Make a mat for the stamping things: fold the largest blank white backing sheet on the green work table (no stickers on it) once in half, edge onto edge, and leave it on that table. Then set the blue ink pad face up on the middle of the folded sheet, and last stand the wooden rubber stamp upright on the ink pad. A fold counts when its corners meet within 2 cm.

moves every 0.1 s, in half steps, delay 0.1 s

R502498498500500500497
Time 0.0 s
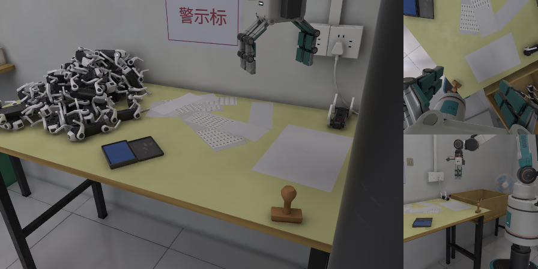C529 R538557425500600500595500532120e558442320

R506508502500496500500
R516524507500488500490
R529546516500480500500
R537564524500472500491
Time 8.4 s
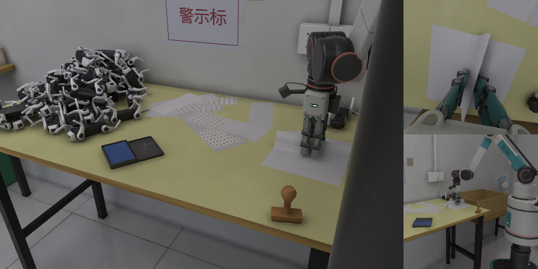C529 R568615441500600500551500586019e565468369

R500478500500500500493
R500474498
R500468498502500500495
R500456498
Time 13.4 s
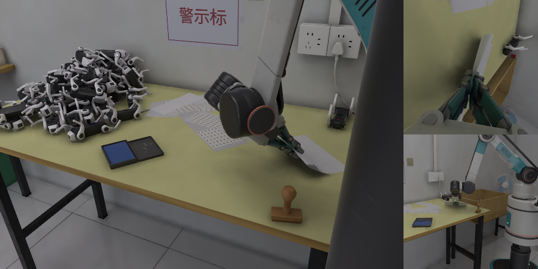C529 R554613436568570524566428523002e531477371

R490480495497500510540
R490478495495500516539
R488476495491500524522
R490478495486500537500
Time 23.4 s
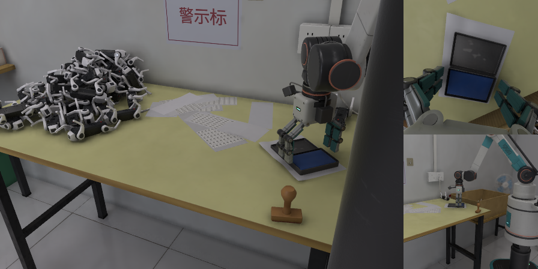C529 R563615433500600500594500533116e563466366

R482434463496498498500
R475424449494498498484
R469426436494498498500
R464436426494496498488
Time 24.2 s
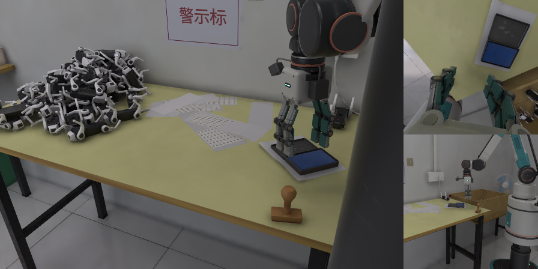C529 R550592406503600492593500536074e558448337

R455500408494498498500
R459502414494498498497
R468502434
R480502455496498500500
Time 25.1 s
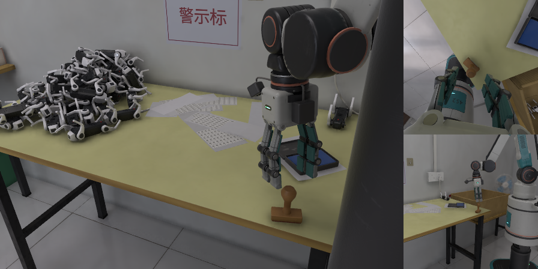C529 R538593383506599487592500539066e554444326

hold
hold
R502498500
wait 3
R504510498500506500500
R506522496500512500491
R506532496500512500500
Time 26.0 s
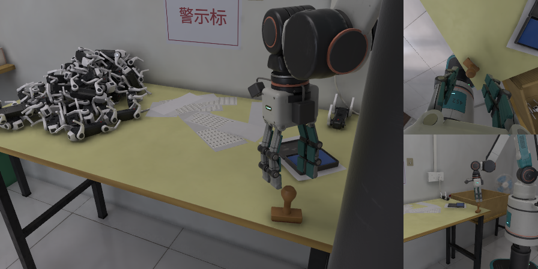C529 R539594383505599487593500537066e554444327

R504534494500508500480
R504532494
R502528496500502500475
R502516498
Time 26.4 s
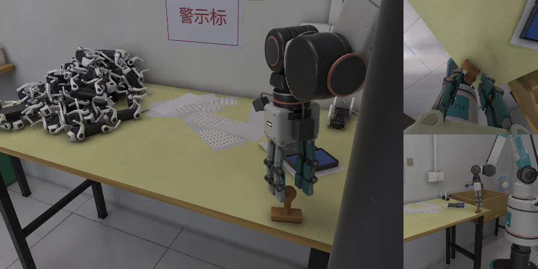C529 R539602382505599487595500531046e551448337

R502502498
hold
hold
hold
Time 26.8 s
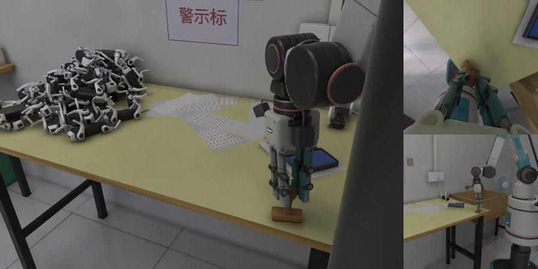C529 R540604381504599487595500530028e551449339

R504482504500496500490
R509466514500492500500
R520458531500488500500
R531460552500482500500
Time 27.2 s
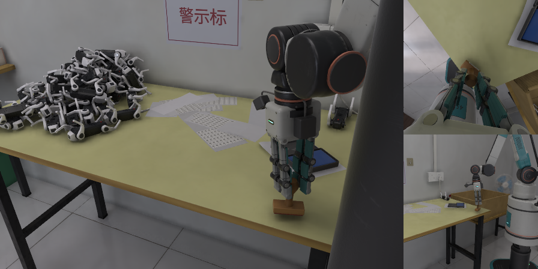C529 R541599384505599487594500534027e552447336

R538472568500474500500
R542488576502470500500
R544498580502470500500
R547500584502470500500
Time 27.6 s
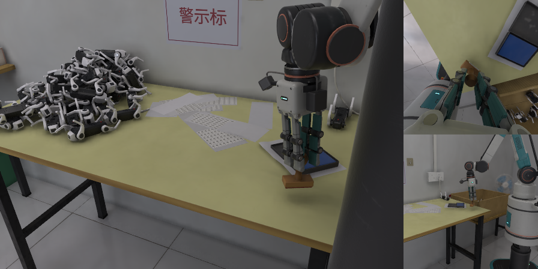C529 R549595399507599488586500552027e556447336

R547502586502472500500
R547504584502472500500
R544504580502474500500
R542502574502476498500
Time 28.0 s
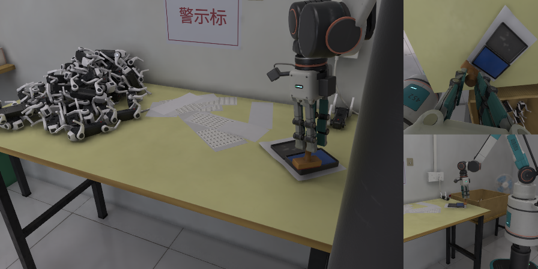C529 R559596418509599489573501569027e558451346

R533500558502482498500
R520500537502488500500
R509500518502492500500
hold
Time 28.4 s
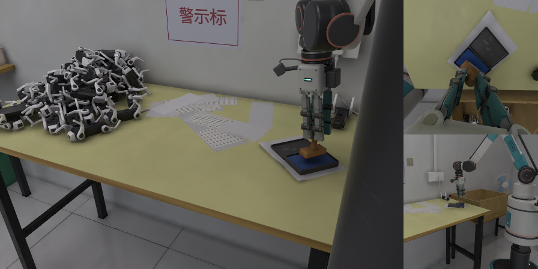C529 R565596429510599491564500577027e561455352

R500498498
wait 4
R500496498
hold
hold
hold
R500508498
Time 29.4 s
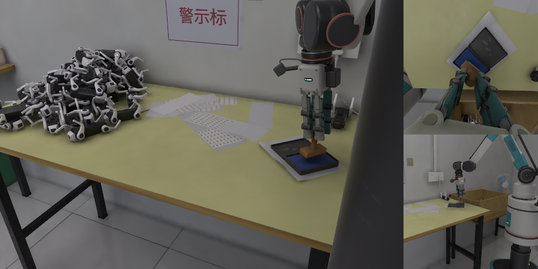C529 R565596429511599492563500578027e561455353

R500516498
R500518498
R500512498
R500506498
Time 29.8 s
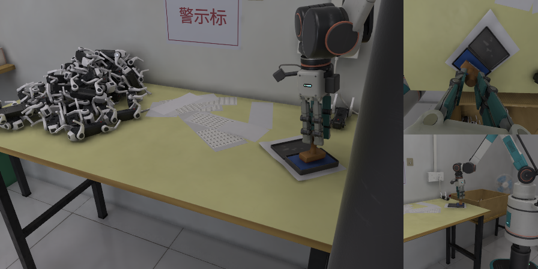C529 R565600429511599492563500578027e561457355

hold
hold
R500498498498500500523
hold
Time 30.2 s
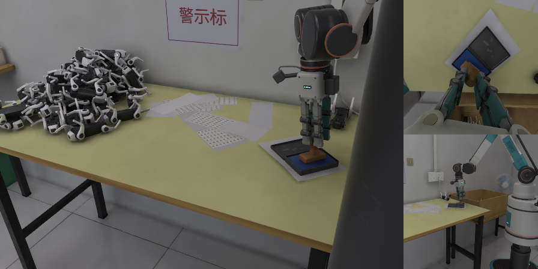C529 R565600429511599492563500578027e561457356

hold
R500494498500500500526
R500482500
R498468500500500500509
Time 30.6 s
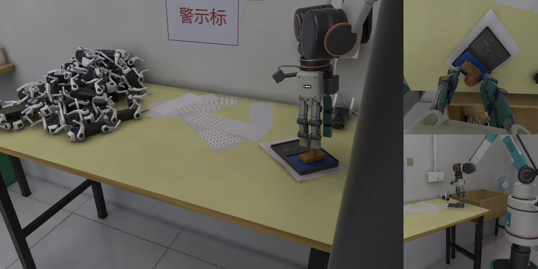C529 R565600429511599491563500578056e560457356

R496456500
R496450502500500500504
R498444502
R500440500
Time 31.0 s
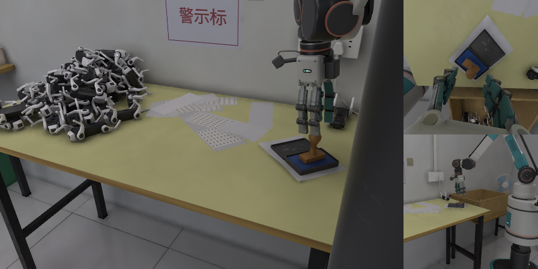C529 R564590430511599491563500578068e560454350

R500448498
R500464498
R500480498
hold
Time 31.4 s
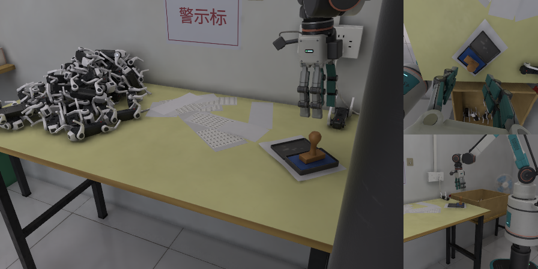C529 R564581430511599491563500578068e561450343

hold
hold
hold
hold
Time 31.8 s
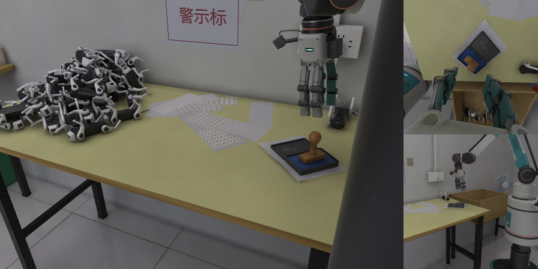C529 R564581430511599491563500578068e561450342

hold
hold
hold
hold
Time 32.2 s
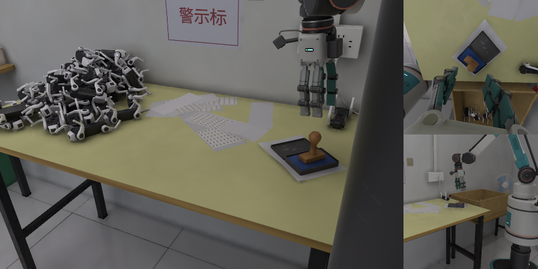C529 R564581430511599491563500578068e561450342

done
